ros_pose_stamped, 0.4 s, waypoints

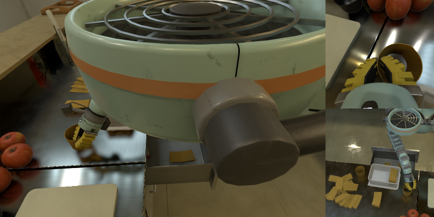R 22 586 268, -34 59 -74, 87 50 0, 1. Camera -386 303 725, 77 0 -63, -3 -100 -5
pose: {position: {x: 0.0219, y: 0.5862, z: 0.2680}, orientation: {x: -0.467, y: -0.806, z: -0.181, w: 0.315}}
gripper: {position: 0.0005}

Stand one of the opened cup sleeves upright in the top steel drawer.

pose: {position: {x: 0.0211, y: 0.5869, z: 0.3783}, orientation: {x: -0.467, y: -0.806, z: -0.181, w: 0.315}}
gripper: {position: 0.0000}
